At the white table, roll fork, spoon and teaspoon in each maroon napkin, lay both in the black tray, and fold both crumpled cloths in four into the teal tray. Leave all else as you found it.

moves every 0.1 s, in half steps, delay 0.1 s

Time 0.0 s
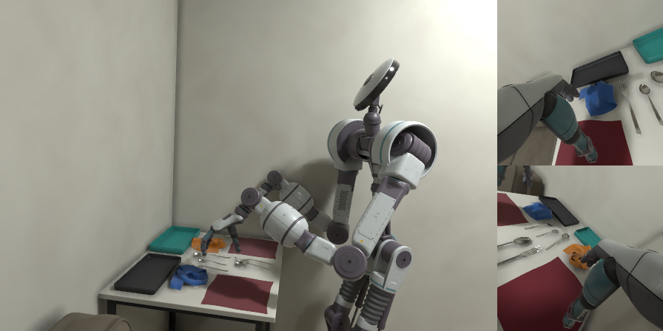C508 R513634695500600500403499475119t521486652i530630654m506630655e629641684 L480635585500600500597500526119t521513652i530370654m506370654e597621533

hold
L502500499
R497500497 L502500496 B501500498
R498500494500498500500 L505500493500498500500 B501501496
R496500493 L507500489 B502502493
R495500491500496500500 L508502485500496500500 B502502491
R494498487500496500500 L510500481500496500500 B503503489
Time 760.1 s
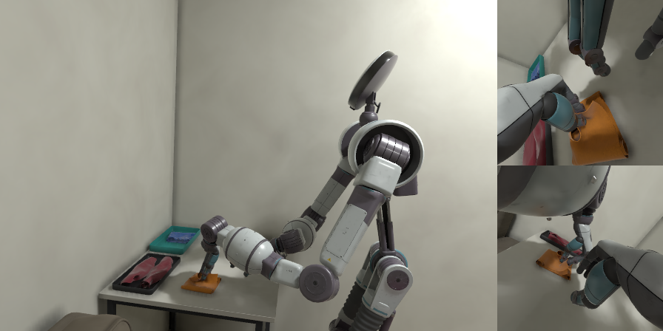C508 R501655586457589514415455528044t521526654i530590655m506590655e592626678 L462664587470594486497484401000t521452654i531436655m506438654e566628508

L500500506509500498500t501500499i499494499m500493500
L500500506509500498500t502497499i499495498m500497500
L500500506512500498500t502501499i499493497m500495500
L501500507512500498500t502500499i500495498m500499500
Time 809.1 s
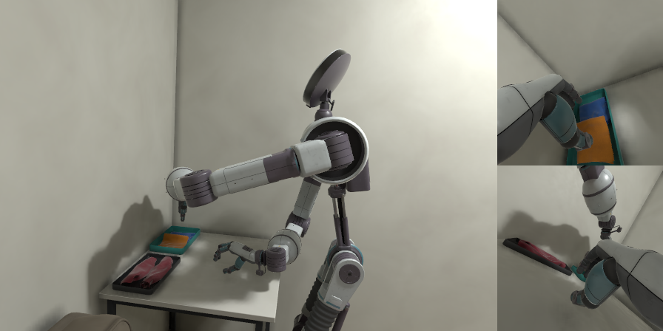C508 R480658599435570532438428531044t521526654i530590655m506590655e574635682 L420628679496599511516512402076t522490653i530393655m506393654e461562543

L474544528484502506500t500496500i500503500m500502500e501492570
L472542526484500506500t500493500i500506500m500504500
L472542529483498504500t500500501i500502500m500502500
L469538534483498504500t500498500i500502500
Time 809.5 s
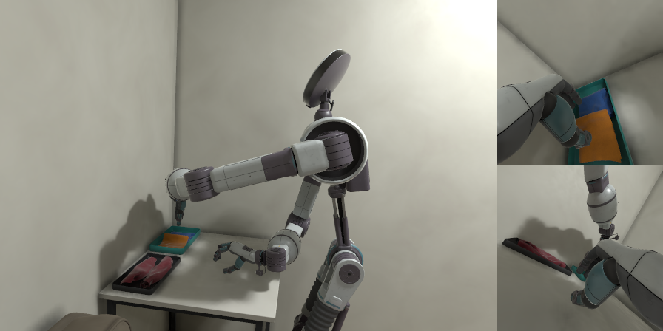C508 R480658599436570532438428531044t521526654i530590655m506590655e574635682 L414638685492600499515500401065t522483653i530399655m506396654e462561559

L467538539483498504500t499503500i500499500m500502500
L467540536483496504500
L472538532483496504500t500501500i501500500
L480536522484496503500i500501500
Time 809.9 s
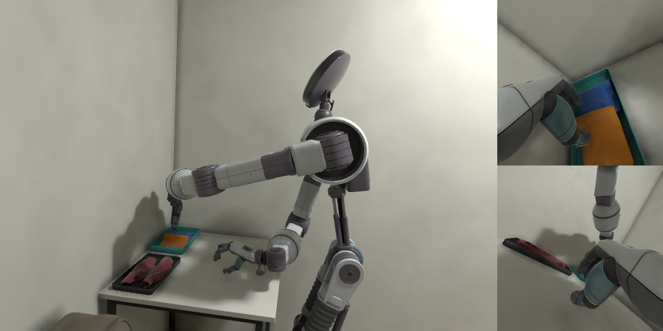C508 R480658600435570532438428531044t521526654i530590655m506590655e574635682 L407646691491599486518488402066t521485653i530399655m506398654e468561580

L489534515487498503500
L495534507
L498532501
L497530497
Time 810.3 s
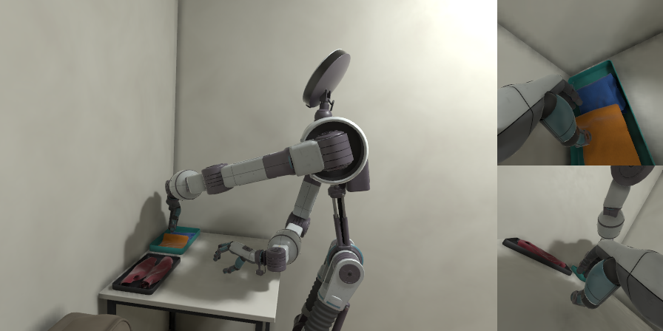C508 R480658600435570532438428531044t521526654i530590655m506590655e574635682 L405653694491597479519481404065t521485653i530400655m506399654e474563591

L498526494
L499522496
L500516497
L500508500
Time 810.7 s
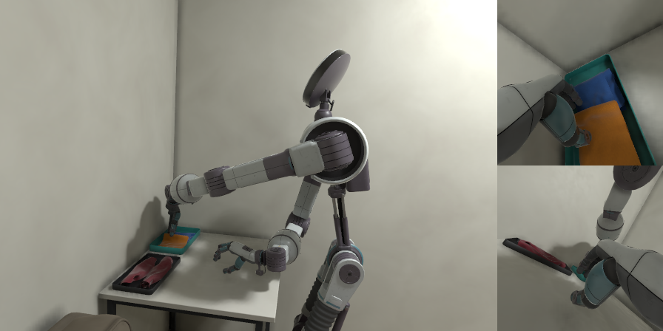C508 R480658599436570531438428531044t521526654i530590655m506590655e574635682 L405658693490597479519481404065t521485653i530400655m506399654e475566592

L500502500
hold
hold
L499500496
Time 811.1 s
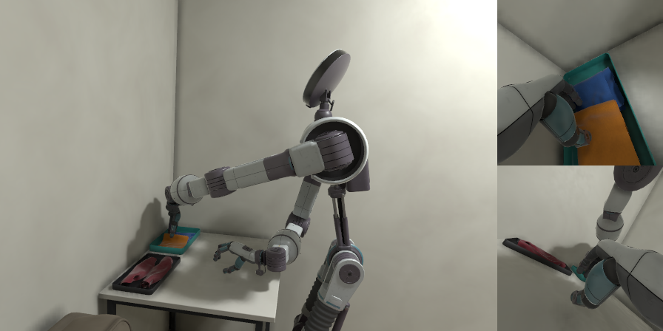C508 R480658599435570531438428531044t521526654i530590655m506590655e574635682 L405659693490597479519481404065t521485653i530400655m506399654e476566592

L499500493
L498502488
L500502487
L497502484
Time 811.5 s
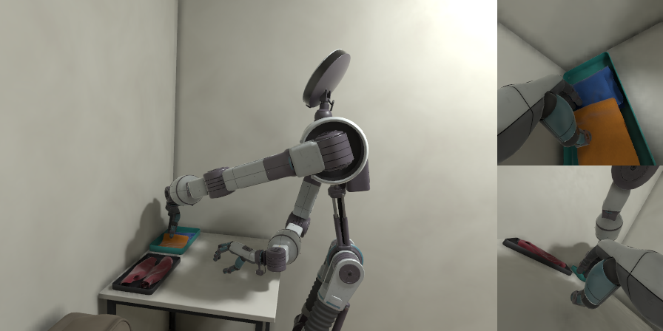C508 R480658600435570531438428531044t521526654i530590655m506590655e574635682 L405659690490597479519481404065t521485653i530400655m506399654e474566589

L497500487
L498500488
L498502488
L498502488
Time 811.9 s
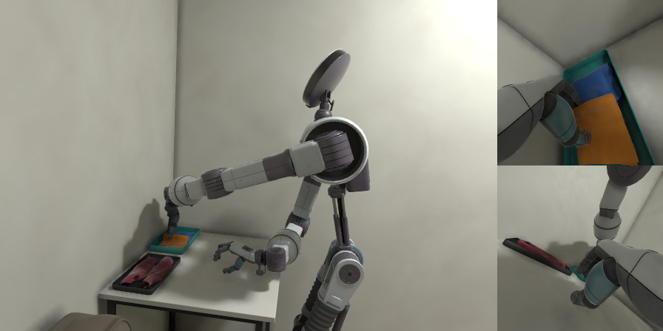C508 R480658600435570531438428531044t521526654i530590655m506590655e574635682 L404659688490597479519481404065t521485653i530400655m506399654e473566586

L499502493
L499500496
hold
hold
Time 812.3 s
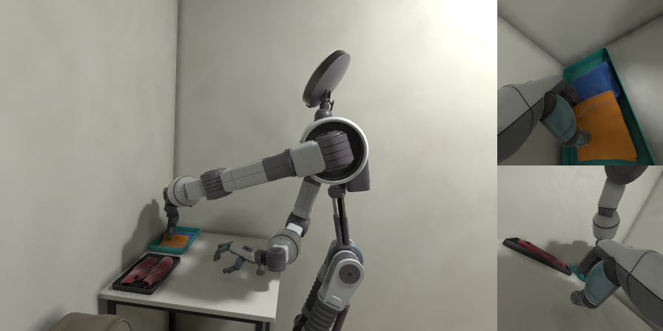C508 R480658600435570531438428531044t521526654i530590655m506590655e574635682 L404659687490597479519481404065t521485653i530400655m506399654e472566584

hold
L504502499500502500500
L509502498500504500500
L513504497500506497500
L513502497500506497500
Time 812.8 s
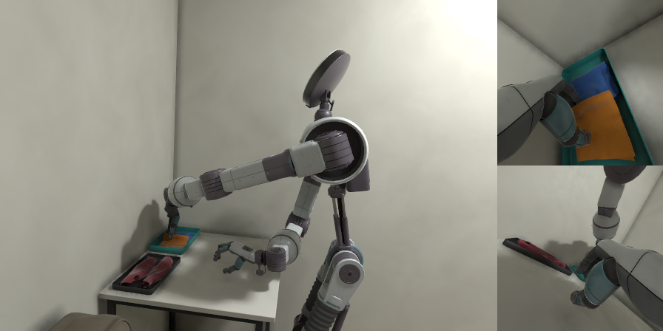C508 R480658599435570531438428531044t521526654i530590655m506590655e574635682 L406660687490597479517481403065t521485653i530400655m506399654e472567583

L516504497500508497500
L516502497500508497500
L516502497500508497500
L515502495502508499500
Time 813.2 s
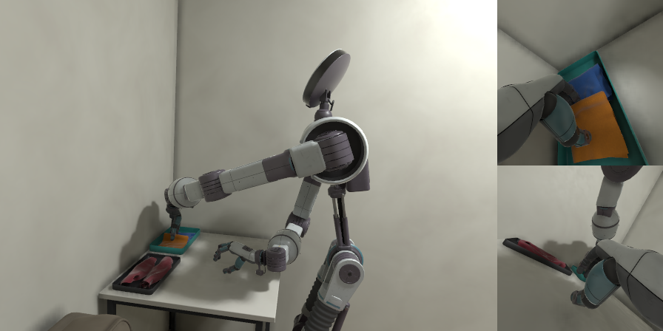C508 R480658600435570531438428531044t521526654i530590655m506590655e574635682 L409660686490597480510481402065t521485653i530400655m506399654e471568581

L515502495500508497500
L513502494500506497500
L510500497499504498500
L507502496500504500500
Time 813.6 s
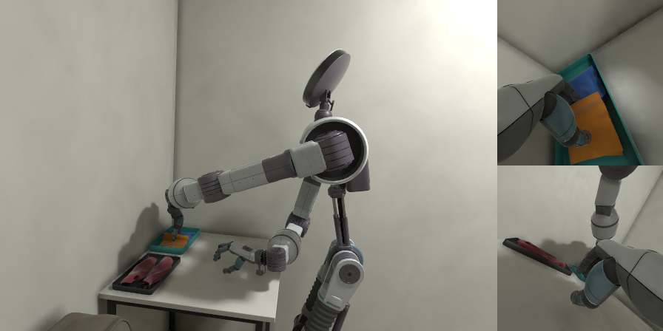C508 R480658599435570531438428531044t521526654i530590655m506590655e574635682 L411661685490598480506481402065t521485653i530400655m506399654e470568578

hold
hold
hold
hold
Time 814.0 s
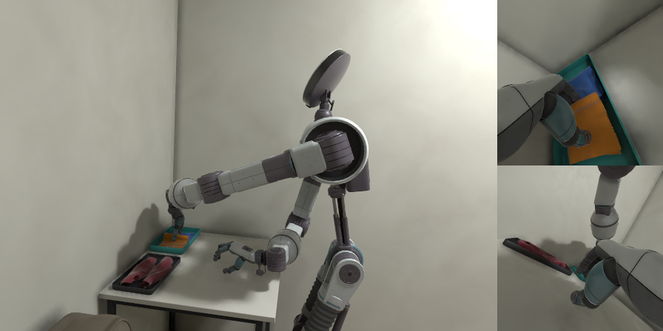C508 R480658600435570531438428531044t521526654i530590655m506590655e574635682 L412661685490598481505481402065t521485653i530400655m506399654e470568577

L501500502t500498500i500502500m500502500
L500500503m500501500
L501500504t500490499i500506499m500503499
L501500504t500498500i500502500m500503500
L500500503t500496500i500505500m500505500
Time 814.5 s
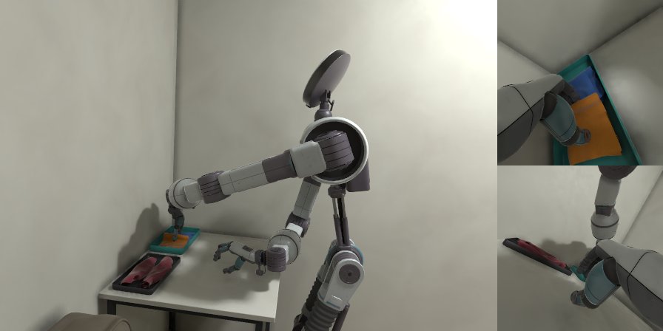C508 R480658600435570531438428531044t521526654i530590655m506590655e574635682 L412661686490598481505481402056t522478653i530404654m506401654e471568578

L498500504t500497501i500504501
Lm500505500
L501500504t500496500i500505500m500505500
L500500503t500496500i500506500m500505500
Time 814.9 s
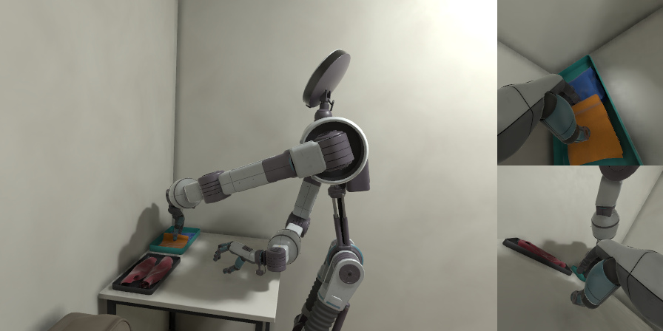C508 R480658600435570531438428531044t521526654i530590655m506590655e574635682 L412661686490598481505481402048t522476654i530408655m506407654e471568579

L500498503t500496500i500506500m500505500
L498498501t500496500i500505500m500505500
L498500504t500495500i500505500m500505500
Lt500495500i500504500m500505500
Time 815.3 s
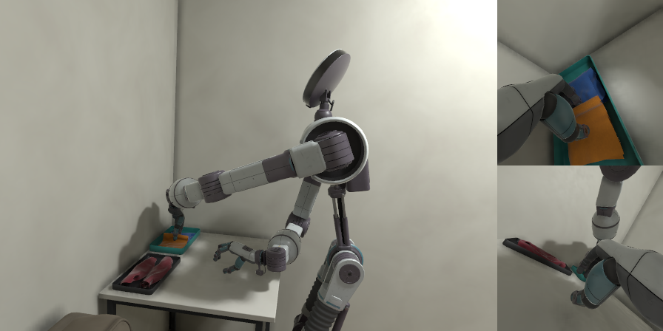C508 R480658599435570531438428531044t521526654i530590655m506590655e574635682 L411660687490598481505481402037t522471654i530415655m506413654e471568580

L501500504t500495500i500505500m500505500
L501498504t499495500i500504500m500505500
L500498506t499495500i500505500m500505500
Lt500495500i500505500m500505500
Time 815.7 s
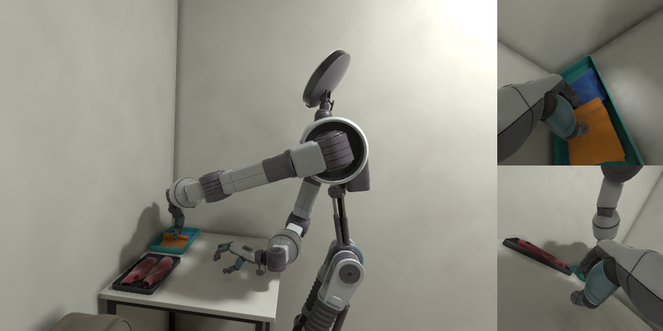C508 R480658599435570531438428531044t521526654i530590655m506590655e574635682 L411660688490598481505481402025t521465654i530420655m506419654e472568582

L500502506t500495500i500505500m500505500
L500502506t500495500i500504500m500505500
L500502506t500494500i500505500m500505500
L498500504t500494500i500504500m500505500
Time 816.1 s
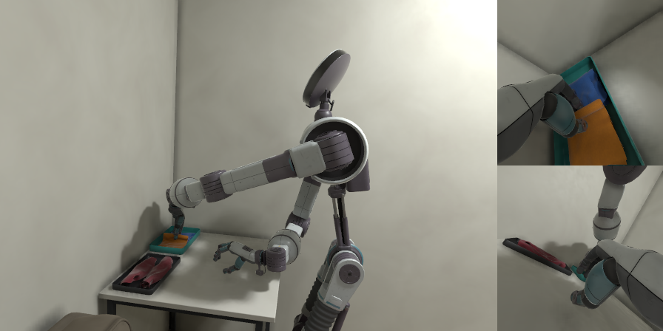C508 R480658600435570532438428531044t521526654i530590655m506590655e574635682 L411661689490598481505481402014t521459654i529426655m506425654e473568583

L500502506t500496499i500504499m500501500
L501502507t501489496i500509497m500504498
L501502507t501483494i500513496m500506498
hold
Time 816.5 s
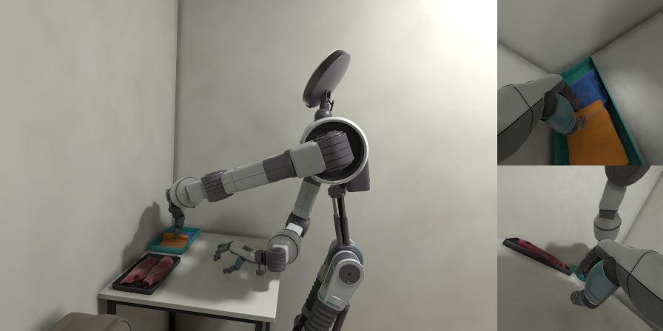C508 R480658599436570532438428531044t521526654i530590655m506590655e574635682 L411661690490598481505481402001t522452652i530432654m506430653e473568585

Lt501486496m500504499
Lt501487496
Lt502482493i499513494m500504498
Lt502480493i499515494m500505498
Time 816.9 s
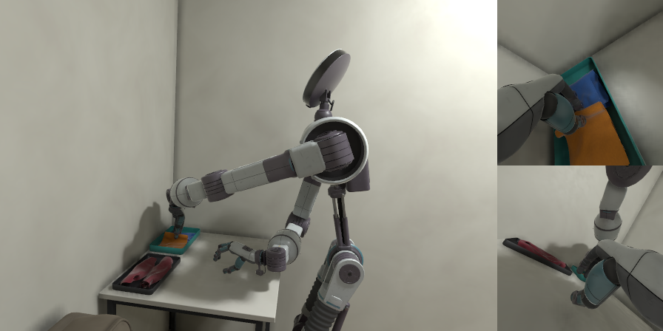C508 R480658599435570531438428531044t521526654i530590655m506590655e574635682 L411661690490598481505481402000t522451652i530432654m506432653e474568585

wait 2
Li500516494
Lt502480492
hold
Li498517494m501504499
hold
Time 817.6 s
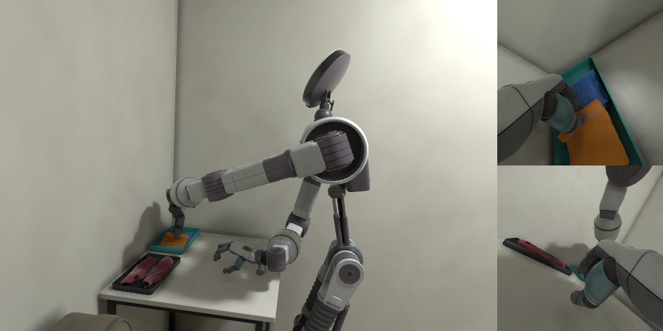C508 R480658599435570531438428531044t521526654i530590655m506590655e574635682 L411661690490598481505481402000t523450652i531431655m506434652e474568585

hold
Lt502479492i500517493m500504498
hold
L499496496
L498486488503502500500
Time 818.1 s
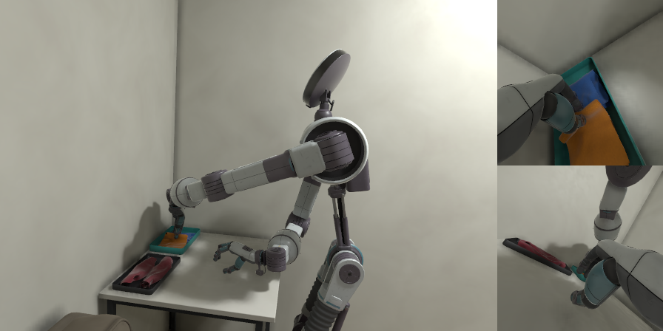C508 R480658600435570531438428531044t521526654i530590655m506590655e574635682 L411661690490598481505481402000t522451653i530432655m506435653e473568585

L496472477504504502500
L494462465506506500500
L493458458508508501500
L492456457508506501500
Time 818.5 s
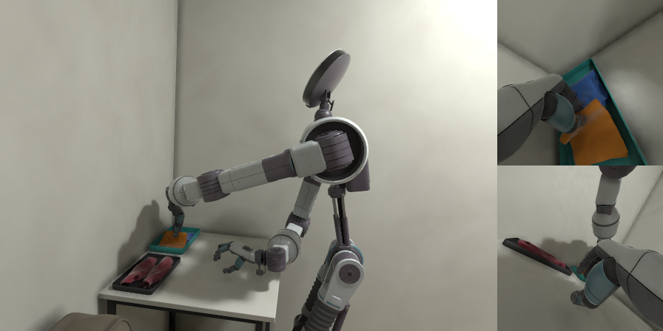C508 R480658600435570531438428531044t521526654i530590655m506590655e574635682 L411655685488598484502484401000t522451653i530432655m506435653e468566572

L494456456508504501500
L494454453508500501500
L493456448508500501500
L494458450507500499500
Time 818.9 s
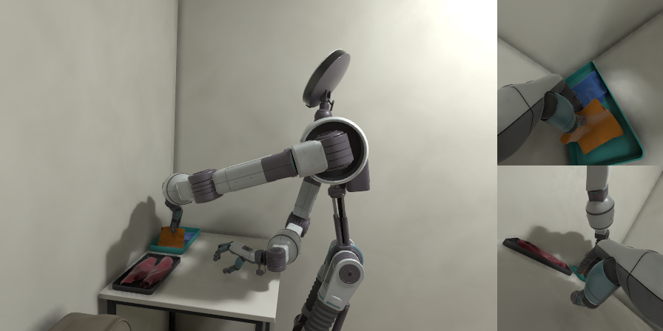C508 R480658600435570531438428531044t521526654i530590655m506590655e574635682 L409644675486599491500491400000t522451653i530432655m506435653e463563555

L494462453507500499500
L495466457507500499500
L496472461506500500500
L497482466
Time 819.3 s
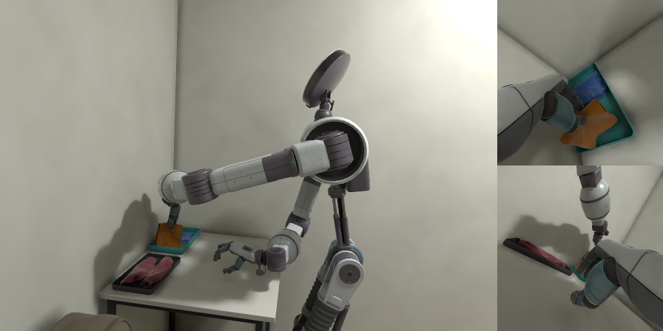C508 R480658599435570531438428531044t521526654i530590655m506590655e574635682 L408638667486599496500496400000t522451653i530432655m506435653e461561542

L497492469503498500500e497490466
L497498471
L496500477
L500506484
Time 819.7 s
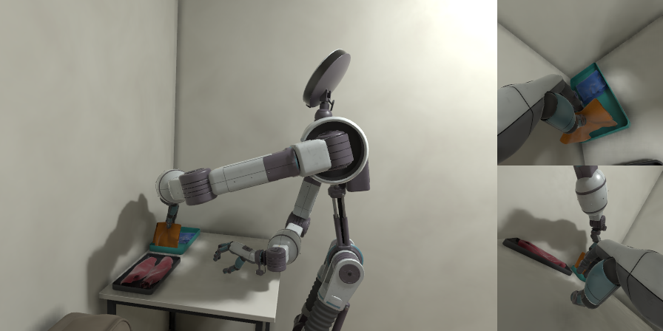C508 R480658599435570531438428531044t521526654i530590655m506590655e574634682 L408636660485599498501498400000t522451653i530432655m506435653e461560535

L499504490499500498500
hold
hold
hold
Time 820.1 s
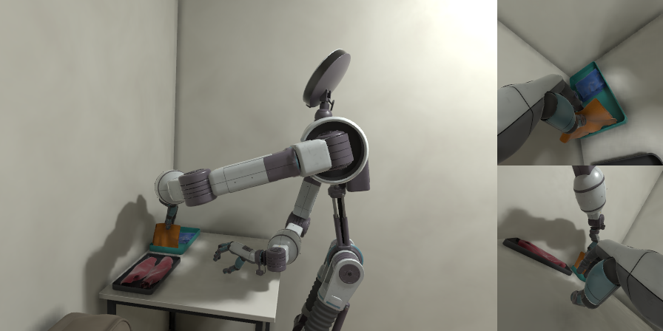C508 R480658600435570531438428531044t521526654i530590655m506590655e574635682 L407636659486599497501497400000t522451653i530432655m506435653e461560535

L500502500
hold
hold
L500506503497502500500
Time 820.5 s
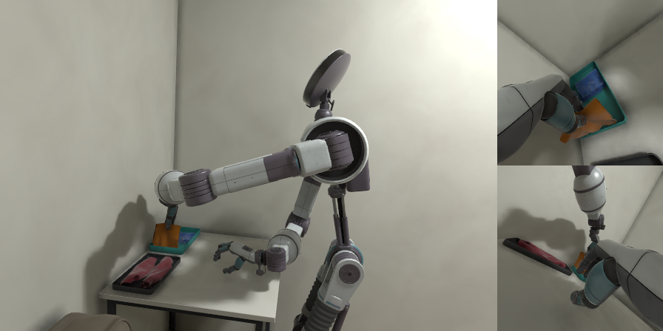C508 R480658599435570531438428531044t521526654i530590655m506590655e574635682 L407637659486599497501497400000t522451653i530432655m506435653e461560535

L500512506494502500500
L501520510492500499500
L500524513489500499500
L501524517489500499500
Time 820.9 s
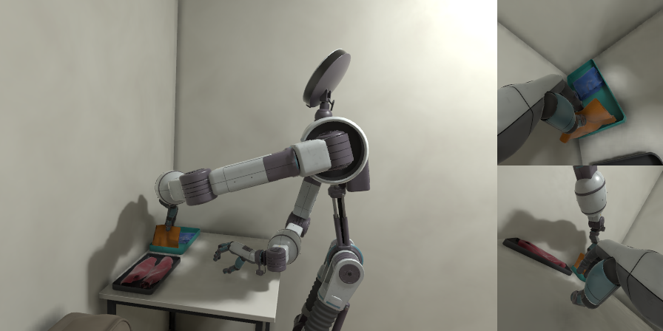C508 R480658599435570532438428531044t521526654i530590655m506590655e574635682 L408640660487599492500492400000t522451653i530432655m506435653e461560540

L501522520491500502500
L504522523491500502500
L505524525493502501500
L505526530
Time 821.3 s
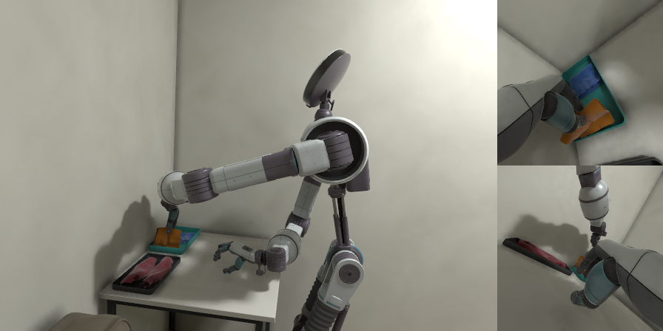C508 R480658599435570532438428531044t521526654i530590655m506590655e574635682 L408645665486598486500485401000t522451653i530432655m506435653e461561549

L503530534497500500500
L504532536497500500500
L506530537497500500500
L504530533499500498500
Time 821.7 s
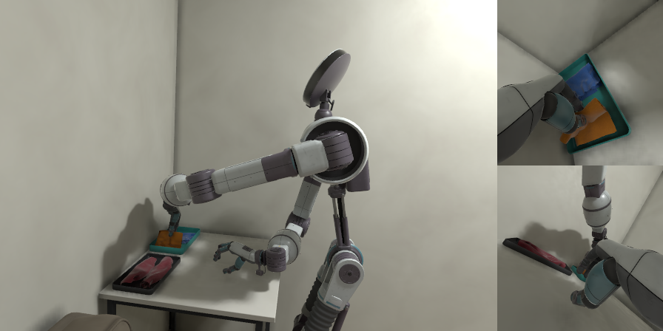C508 R480658600436570532438428531044t521526654i530590655m506590655e574635682 L409652672487598484499483401000t522451653i530432655m506435653e464564559

L503528531499500498500
L503528529499500498500
L504528526
L503526519500500500500
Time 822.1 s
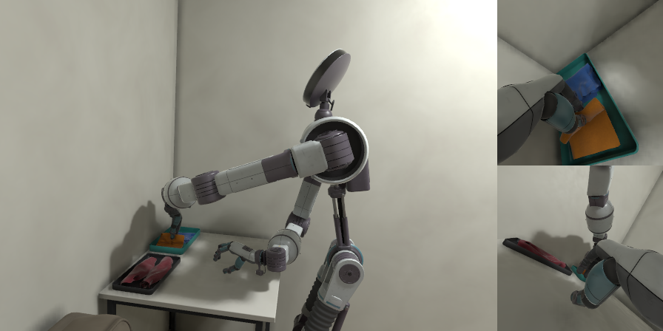C508 R480658600436570532438428531044t521526654i530590655m506590655e574635682 L410658678488598483499482402000t522451653i530432655m506435653e467567569

L503524513
L502518509
L502516506
hold
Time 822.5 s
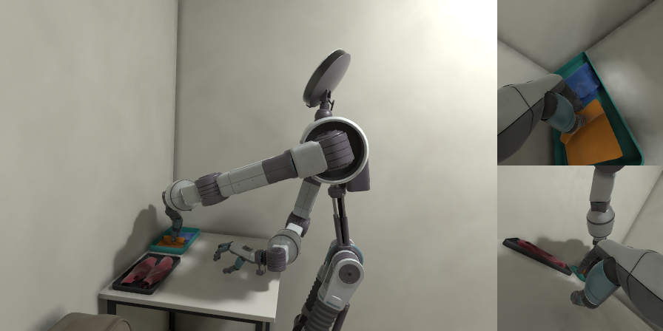C508 R480658599436570532438428531044t521526654i530590655m506590655e574635682 L410662680488598483499483402000t522451653i530432655m506435653e469570573

hold
hold
hold
L499486493502500499500
L498470486504500499500
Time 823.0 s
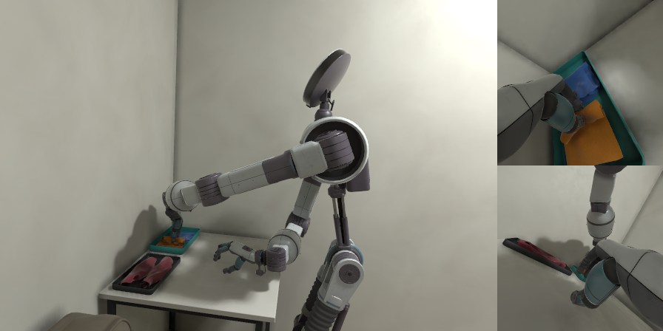C508 R480658599435570531438428531044t521526654i530590655m506590655e574635682 L410662680488598483499483402000t522451653i530432655m506435653e469570572

L494452474506500500500
L497444469507498502500
L494436463507498502500
L496434461507500499500
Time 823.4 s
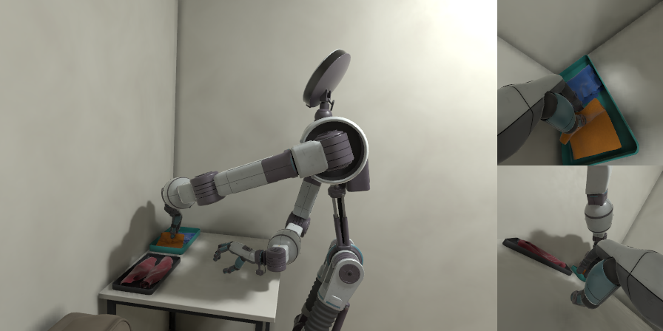C508 R480658599435570531438428531044t521526654i530590655m506590655e574635682 L409650674487598487500487401000t522451653i530432655m506435653e464565558

L496434459509500498500
L495432457510500499500
L492434454508500501500
L494444450507500499500
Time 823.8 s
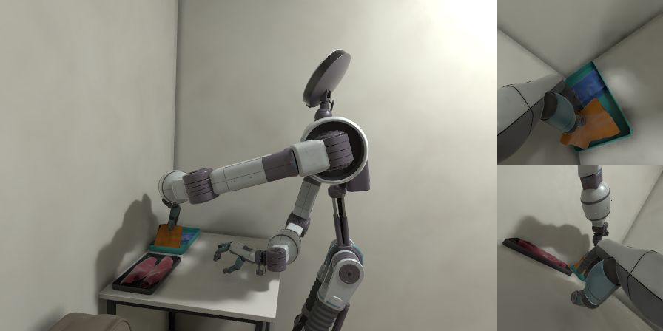C508 R480658600435570531438428531044t521526654i530590655m506590655e574635682 L408636665486599494500494400000t522451653i530432655m506435653e461560542

L494452450507498499500e493478433
L493460448506498500500e497480434
L494474453506500500500e500488445
L495492457
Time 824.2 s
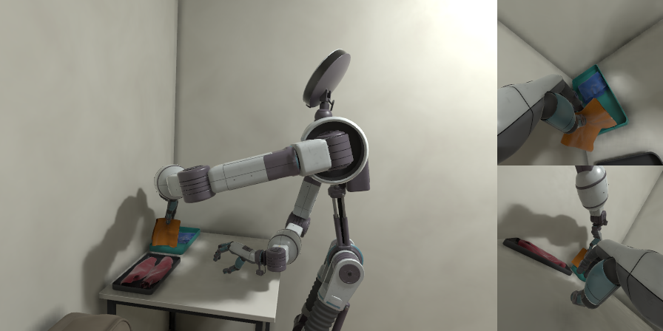C508 R480658600435570531438428531044t521526654i530590655m506590655e574634682 L407628656486599498501498400000t522451653i530432655m506435653e460556529

L496508464
L497518471
L497524484
L498528494497500500500
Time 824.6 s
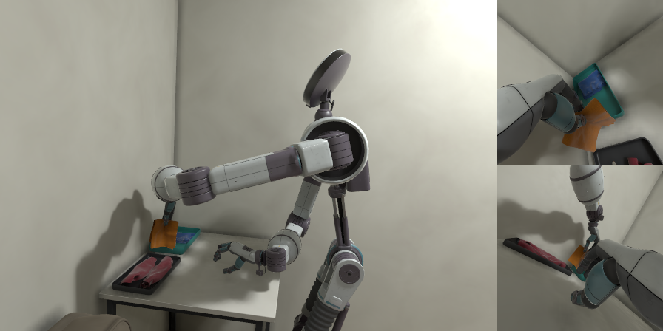C508 R480658599435570531438428531044t521526654i530590655m506590655e574635682 L406630649486599499500499400000t522451653i530432655m506435653e461558524

L500530500496500501500
L501530504496500501500
L501530504496500501500
L501522504
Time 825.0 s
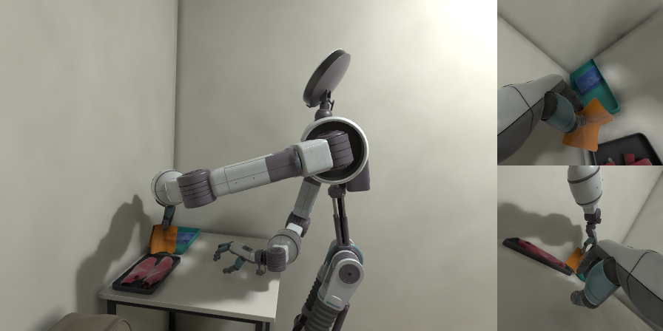C508 R480658600435570531438428531044t521526654i530590655m506590655e574635682 L406636649486599496500496400000t522451653i530432655m506435653e461560526

L500512503
L501504502
hold
hold
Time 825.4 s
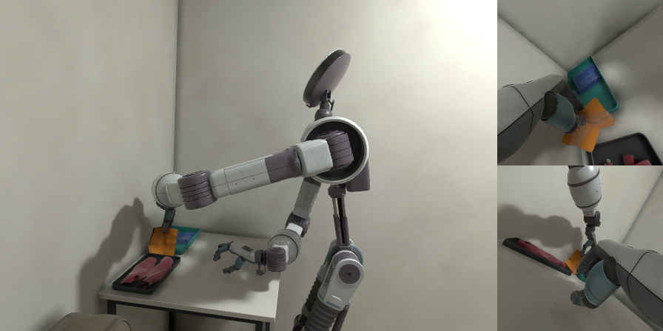C508 R480658599435570531438428531044t521526654i530590655m506590655e574635682 L406638649485599496500496400000t522451653i530432655m506435653e462561527

hold
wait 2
L501504507500504500500
L502510514497506500500
L505516522496508501500
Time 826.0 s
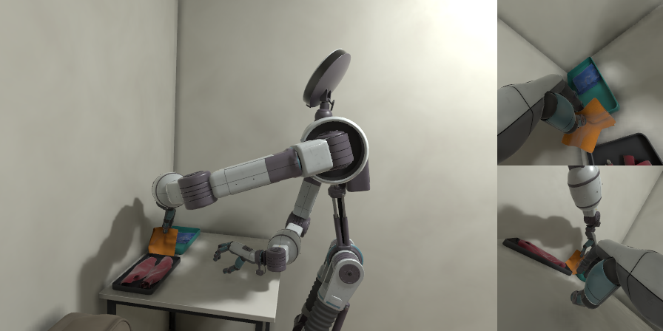C508 R480658599435570532438428531044t521526654i530590655m506590655e574635682 L407639651485599495498495400000t522451653i530432655m506435653e462561529

L505516527496510501500
L507516530496512501500
L505516530496512501500
L505514530496512501500
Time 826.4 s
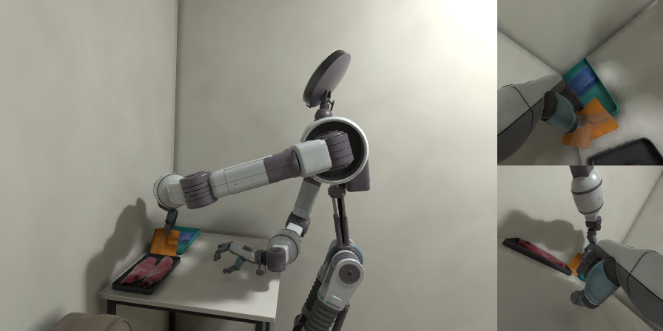C508 R480658600435570532438428531044t521526654i530590655m506590655e574635682 L408643656484599493491492401000t522451653i530432655m506435653e462563537

L505514530496512501500
L506516532496512501500
L506518532494512502500
L505520530495510504500
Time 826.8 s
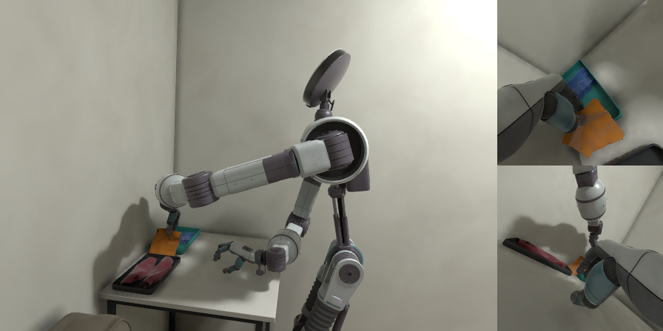C508 R480658599436570532438428531044t521526654i530590655m506590655e574635682 L409646663483598491482488402000t522451653i530432655m506435653e462564547

L505522530497510503500
L504526526496508501500
L505526525496508501500
L504524523497506503500
